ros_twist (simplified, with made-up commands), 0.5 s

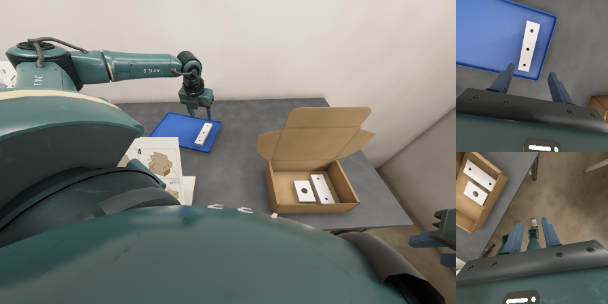R 359 -208 226, 17 -1 -98, -1 -100 1, 36. L 435 462 142, 12 5 -99, 40 -92 0, 64. Base. Head 39 51. Camera 88 48 571, 49 39 -78, 63 -78 0

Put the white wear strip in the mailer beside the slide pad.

right_twist: {linear: {x: 0.000, y: 0.000, z: 0.000}, angular: {x: 0.00, y: 0.00, z: 0.00}}
right_gripper: {position: 0.036}
left_twist: {linear: {x: 0.015, y: 0.037, z: -0.056}, angular: {x: -0.02, y: 0.01, z: -0.02}}
left_gripper: {position: 0.064}
cmd_vel: {linear: {x: 0.000, y: 0.000}, angular: {z: 0.000}}
head: {pan: 0.00, tilt: 0.00}
